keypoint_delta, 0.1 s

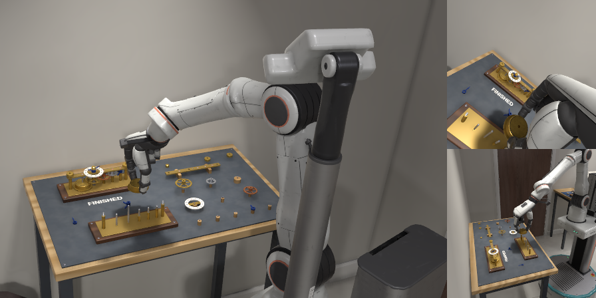R -166 924 1428, 0 100 0, -50 0 86, 25, tips 21 34 177, 21 97 178, 9 64 89, -14 61 79, -31 59 72. Base. Camera 1067, 4 49 87, 100 -8 0

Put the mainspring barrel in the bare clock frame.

R466511472490500510505500484t500511498i502488497m500500500r500500500l501500500 B500500500
